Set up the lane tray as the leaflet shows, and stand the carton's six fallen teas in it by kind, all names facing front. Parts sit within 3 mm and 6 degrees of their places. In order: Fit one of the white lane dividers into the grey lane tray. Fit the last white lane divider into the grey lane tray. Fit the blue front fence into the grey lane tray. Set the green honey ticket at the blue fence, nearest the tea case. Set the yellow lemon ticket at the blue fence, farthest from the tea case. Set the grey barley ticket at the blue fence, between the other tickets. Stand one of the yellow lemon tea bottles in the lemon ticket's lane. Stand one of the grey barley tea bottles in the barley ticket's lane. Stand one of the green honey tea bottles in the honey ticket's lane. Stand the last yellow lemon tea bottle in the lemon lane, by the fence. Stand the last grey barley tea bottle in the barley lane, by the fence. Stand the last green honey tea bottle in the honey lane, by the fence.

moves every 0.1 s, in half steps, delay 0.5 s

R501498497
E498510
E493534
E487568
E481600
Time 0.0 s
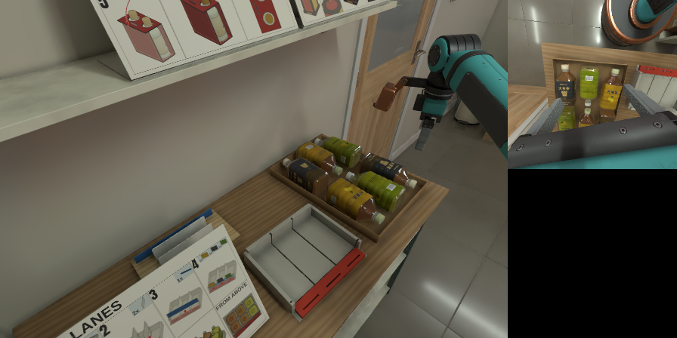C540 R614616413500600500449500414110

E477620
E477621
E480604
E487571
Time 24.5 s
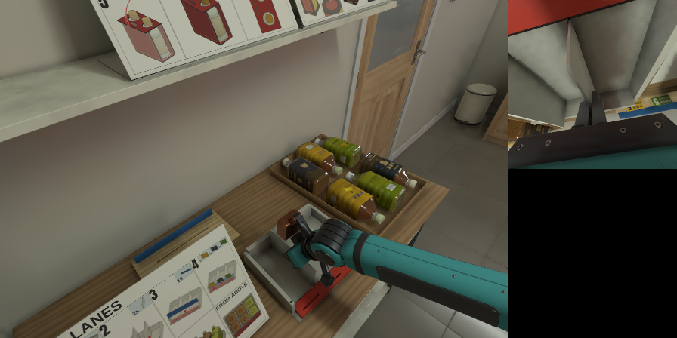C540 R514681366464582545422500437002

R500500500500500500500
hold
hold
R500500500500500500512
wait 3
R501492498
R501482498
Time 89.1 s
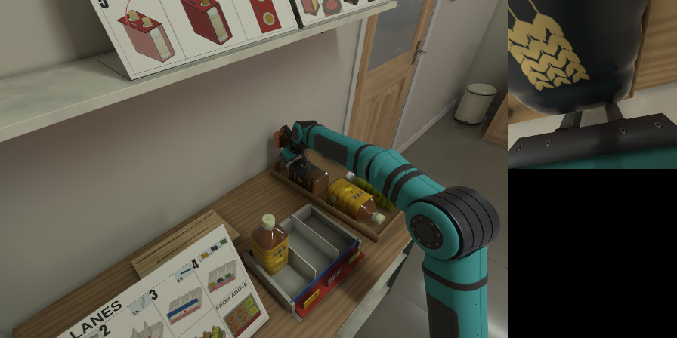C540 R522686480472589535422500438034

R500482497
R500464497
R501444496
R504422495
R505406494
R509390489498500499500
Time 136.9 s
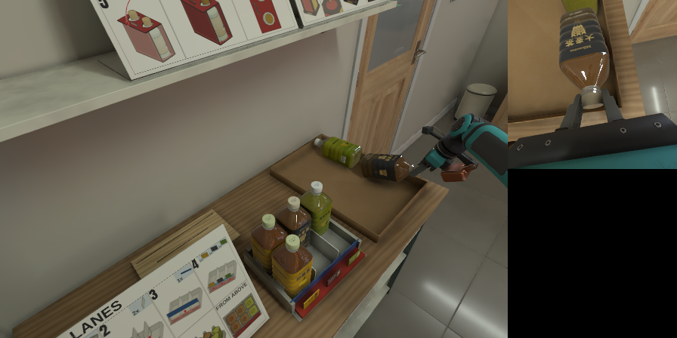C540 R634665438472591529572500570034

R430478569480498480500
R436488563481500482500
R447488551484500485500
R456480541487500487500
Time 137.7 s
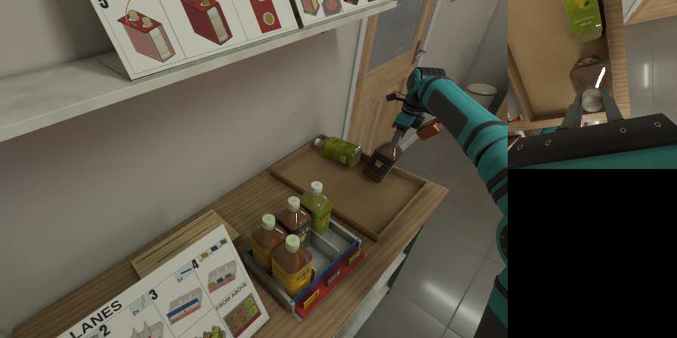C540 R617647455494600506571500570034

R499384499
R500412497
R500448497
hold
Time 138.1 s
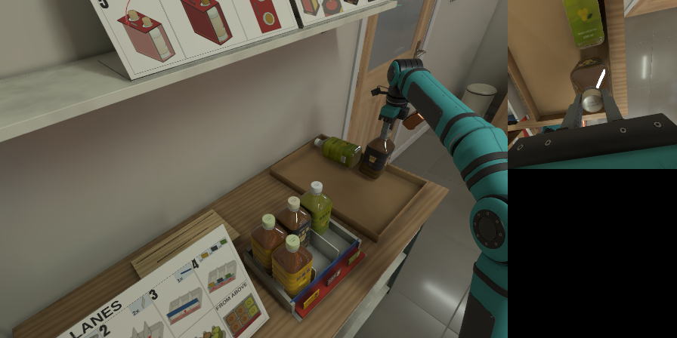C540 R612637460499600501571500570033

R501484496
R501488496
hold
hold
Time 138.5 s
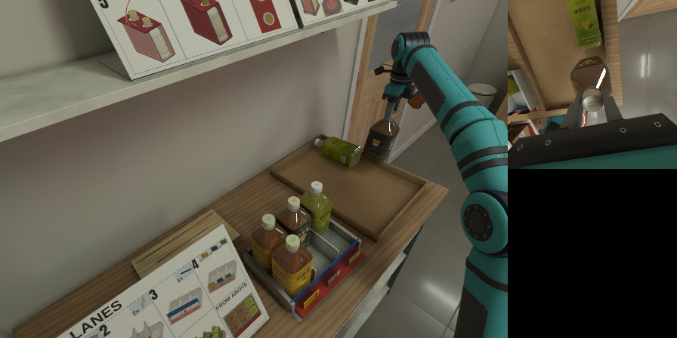C540 R611623461499600501571500570033

R498492487501494501500
R496492476501486501500
R490490453501472501500
R484488435501460501500
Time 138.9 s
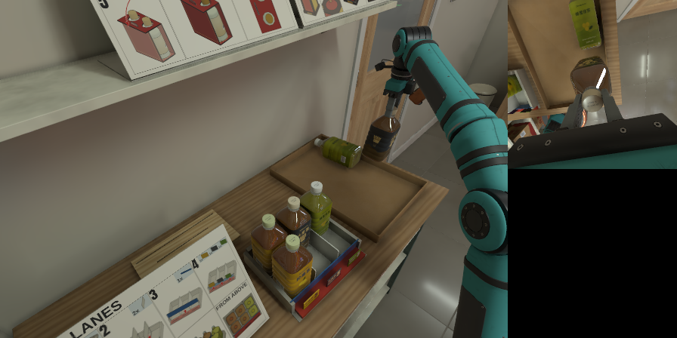C540 R611621461499600501571500570033

R478490418500448500500
R476490405500440500500
R474490400501436497500
R476490399500436496500
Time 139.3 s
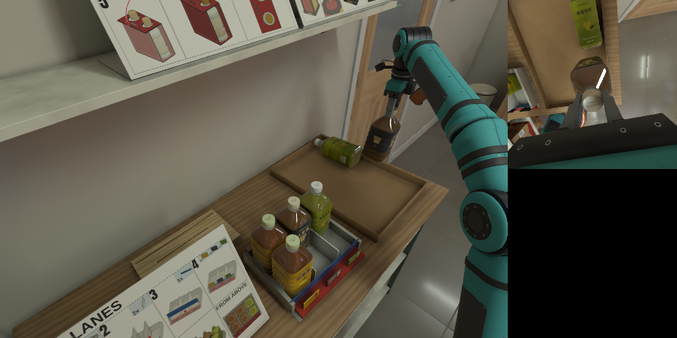C540 R611622459499600501568500573033

R478490398499436492500
R479490399498436488500
R479492400498436484500
R481490402500438482500
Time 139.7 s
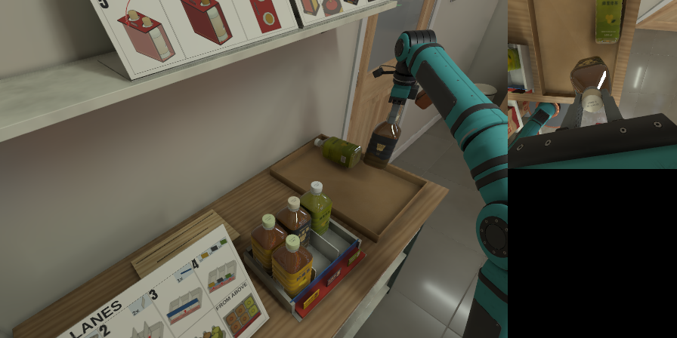C540 R608622446499600501544500590033

R480490403501438480500
R480490405503438480500
R478490406505438480500
R478490407509438479500
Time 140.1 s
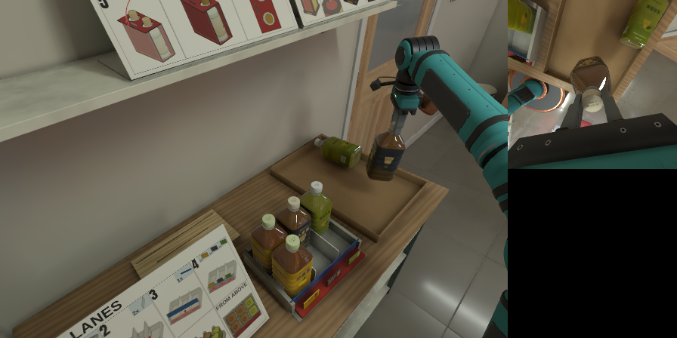C540 R604622430504600500509499600033

R478490407511438480500
R479490406512438481500
R479488407514438482500
R476490408514438483500
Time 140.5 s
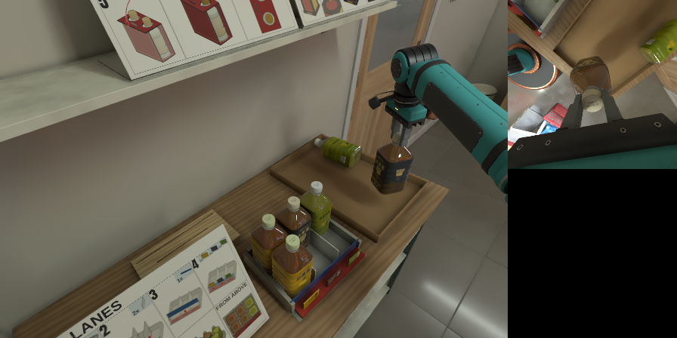C540 R600622415514599504474500596033

R475490409515438484500
R473490409517438485500
R471490410519438488500
R469488414520438490500
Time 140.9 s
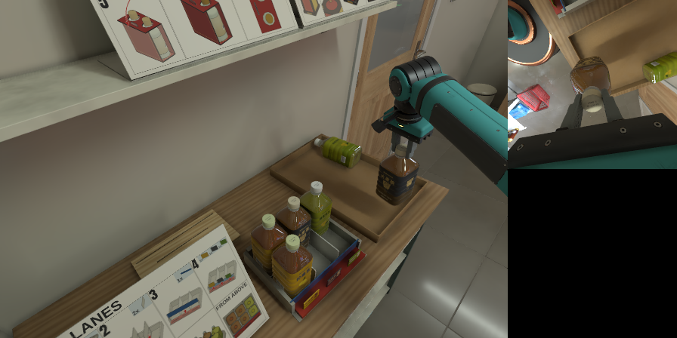C540 R597622400521596516442500581033

R458488423523438491500
R446490435523438493500
R430490452524438495500
R415490466524436497500
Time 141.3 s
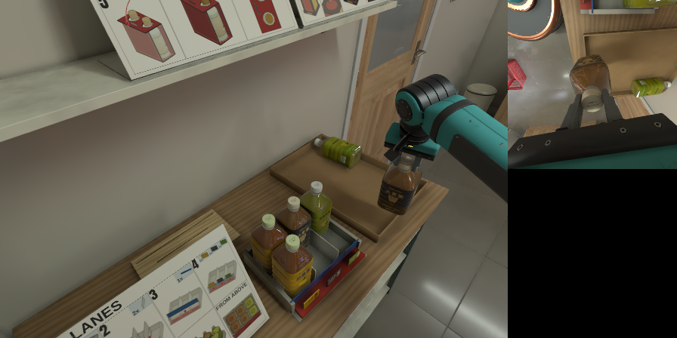C540 R593622386521593531417500556034

R404490476520436500500
R397490479514436503500
R396492477506436502500
R395492478500436502500
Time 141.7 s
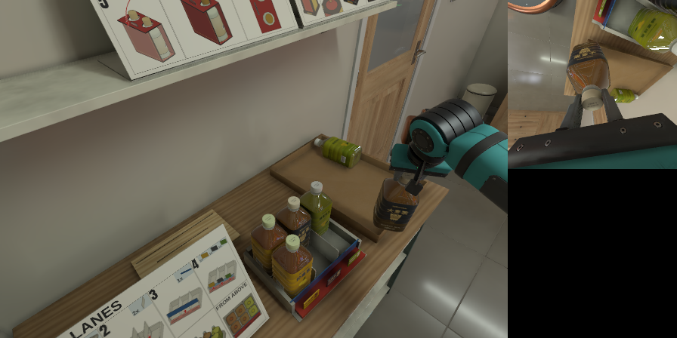C540 R585621374512587547403500524034

R394494476494436499500
R395494475490438497500
R397496473491444497500
R401498476492452498500
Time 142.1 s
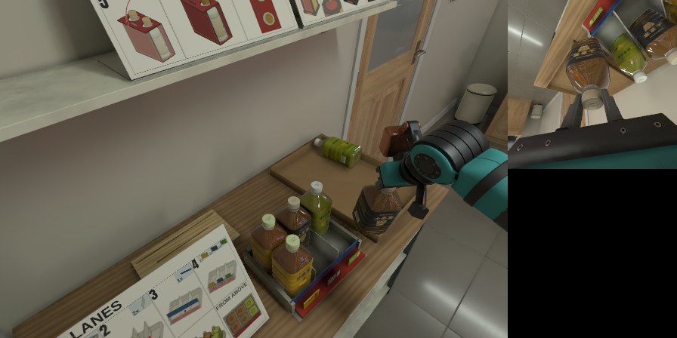C540 R570621370494582556401501488033

R411498479496466500500
R424498484497478501500
R444498489
R461498492
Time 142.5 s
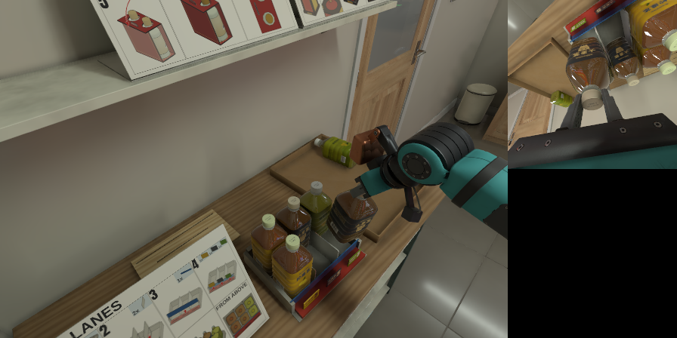C540 R553621366477585548411501454033

hold
R490494497
hold
hold
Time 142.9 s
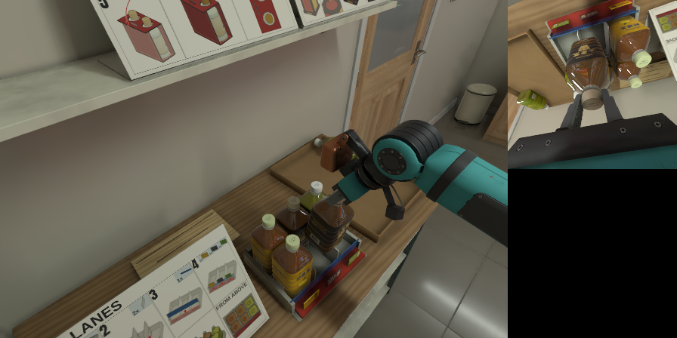C540 R538622363470587540422501438033

hold
hold
hold
hold
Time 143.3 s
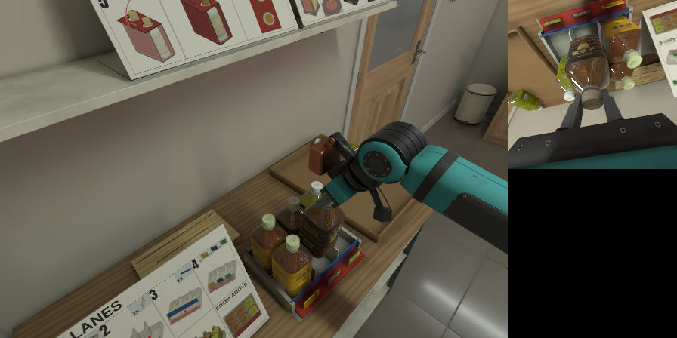C540 R535623363469587539422501437033

R503492500
hold
R503492500503500503500
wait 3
R501494498500500500500
R497496500498500499500
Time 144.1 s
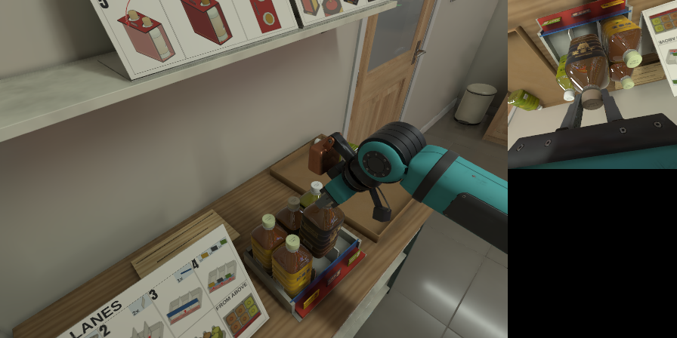C540 R534623363469587539422500437033

R492500501494500495500
R486502502491500492500
R487502500491500492500
R490502500492500494500
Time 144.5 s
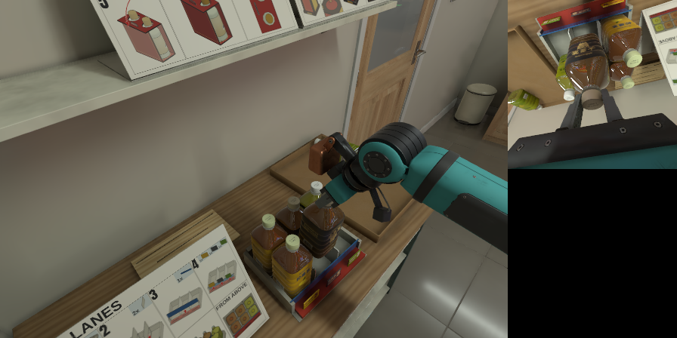C540 R534623363469587539422500437033

hold
hold
hold
R503492497500500500500
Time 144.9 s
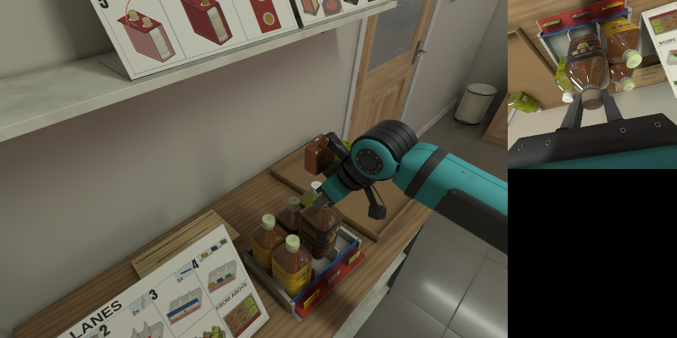C540 R532624363472589535422500437033

hold
R501492498
R501494498
R501498498
R501508498
R503522497
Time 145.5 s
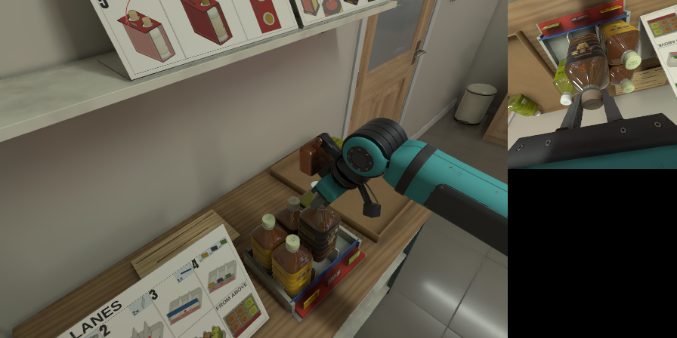C540 R532625363474591533422500437033

R503542497
R503558497
R503566497
R503566497
R503556497
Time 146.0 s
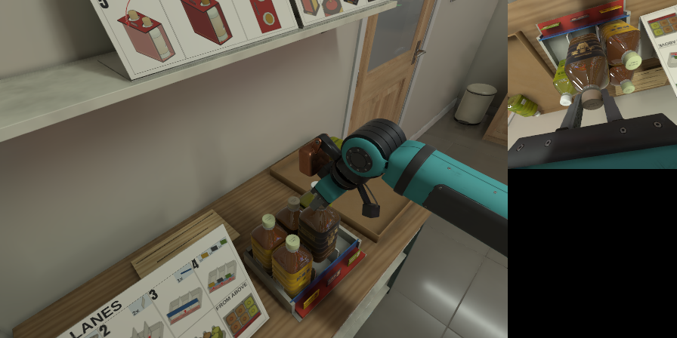C540 R531627364474591533422500437033

R503540497
R503524497
R503512497
R501510498500500500515
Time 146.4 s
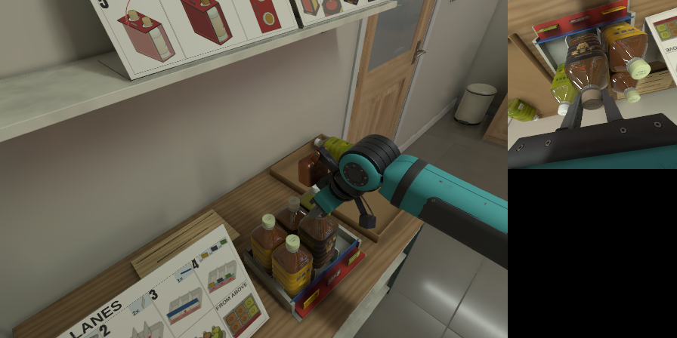C540 R531637364474591533422500437033

hold
hold
hold
hold
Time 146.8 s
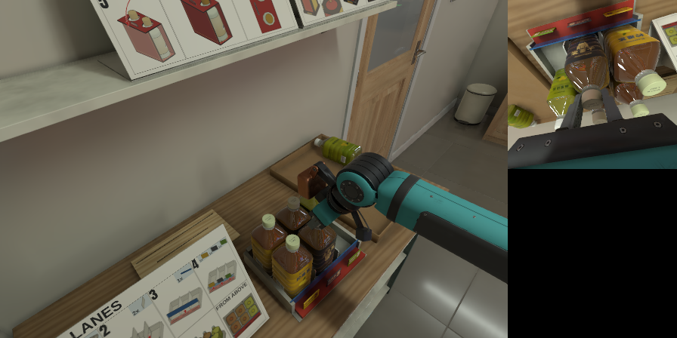C540 R531645364474591533422500437033

hold
R501498498500500500491
hold
R501498498500500500491
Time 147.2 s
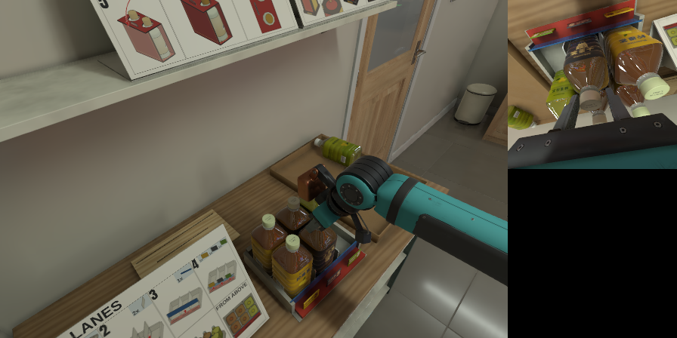C540 R531646363474591533422500437048

hold
R501498498500500500491
hold
R501496498
